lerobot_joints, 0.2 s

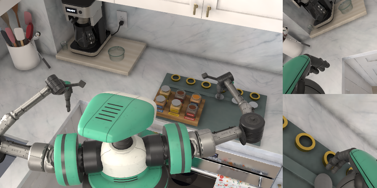R joints -32 96 32 92 71 -54 42, 518 -543 46, 0 2 -100, 88 -47 -1, 53, tips 15 13 124, 23 80 125, 7 81 126, -10 40 66, -22 39 60. L joints 111 78 -71 135 85 -92 57, 392 228 222, 0 0 -100, -100 0 0, 96, tips 15 12 123, 21 -106 124, 4 -106 125, -13 -107 122, -28 -104 102. Torso joints 251. Base. Camera -659 -8 1258, 71 -7 -70, -11 -99 -2
{"right_j1.pos": -31.5, "right_j2.pos": 95.6, "right_j3.pos": 32.5, "right_j4.pos": 92.1, "right_j5.pos": 71.3, "right_j6.pos": -53.9, "right_j7.pos": 41.7, "right_grip.pos": 55, "right_thumb_x.pos": 15.2, "right_thumb_y.pos": 12.5, "right_thumb_z.pos": 124.1, "right_index_x.pos": 23.5, "right_index_y.pos": 80.2, "right_index_z.pos": 125.3, "right_middle_x.pos": 6.7, "right_middle_y.pos": 80.6, "right_middle_z.pos": 125.6, "right_ring_x.pos": -10.1, "right_ring_y.pos": 40.3, "right_ring_z.pos": 65.9, "right_little_x.pos": -21.7, "right_little_y.pos": 39.4, "right_little_z.pos": 59.5, "left_j1.pos": 111.5, "left_j2.pos": 77.6, "left_j3.pos": -70.5, "left_j4.pos": 135.1, "left_j5.pos": 85.1, "left_j6.pos": -91.7, "left_j7.pos": 56.7, "left_grip.pos": 100, "left_thumb_x.pos": 15.1, "left_thumb_y.pos": 12.0, "left_thumb_z.pos": 123.1, "left_index_x.pos": 21.1, "left_index_y.pos": -105.7, "left_index_z.pos": 124.2, "left_middle_x.pos": 4.0, "left_middle_y.pos": -106.2, "left_middle_z.pos": 125.3, "left_ring_x.pos": -12.5, "left_ring_y.pos": -106.9, "left_ring_z.pos": 121.6, "left_little_x.pos": -28.1, "left_little_y.pos": -104.4, "left_little_z.pos": 102.2, "t1.pos": 251.5, "forward.pos": 0.0, "left.pos": 0.0, "turn_left.pos": 0.0}

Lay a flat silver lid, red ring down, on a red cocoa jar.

{"right_j1.pos": -33.1, "right_j2.pos": 96.2, "right_j3.pos": 31.2, "right_j4.pos": 91.5, "right_j5.pos": 70.8, "right_j6.pos": -51.3, "right_j7.pos": 43.3, "right_grip.pos": 55, "right_thumb_x.pos": 15.2, "right_thumb_y.pos": 12.9, "right_thumb_z.pos": 124.2, "right_index_x.pos": 23.5, "right_index_y.pos": 80.0, "right_index_z.pos": 125.2, "right_middle_x.pos": 6.7, "right_middle_y.pos": 80.5, "right_middle_z.pos": 125.6, "right_ring_x.pos": -10.1, "right_ring_y.pos": 40.3, "right_ring_z.pos": 66.1, "right_little_x.pos": -21.5, "right_little_y.pos": 39.4, "right_little_z.pos": 59.6, "left_j1.pos": 111.5, "left_j2.pos": 77.7, "left_j3.pos": -70.5, "left_j4.pos": 135.1, "left_j5.pos": 85.2, "left_j6.pos": -91.7, "left_j7.pos": 56.6, "left_grip.pos": 100, "left_thumb_x.pos": 15.1, "left_thumb_y.pos": 12.0, "left_thumb_z.pos": 123.1, "left_index_x.pos": 21.1, "left_index_y.pos": -105.7, "left_index_z.pos": 124.2, "left_middle_x.pos": 4.0, "left_middle_y.pos": -106.2, "left_middle_z.pos": 125.3, "left_ring_x.pos": -12.5, "left_ring_y.pos": -106.9, "left_ring_z.pos": 121.6, "left_little_x.pos": -28.1, "left_little_y.pos": -104.4, "left_little_z.pos": 102.2, "t1.pos": 251.4, "forward.pos": 0.0, "left.pos": 0.0, "turn_left.pos": 0.0}
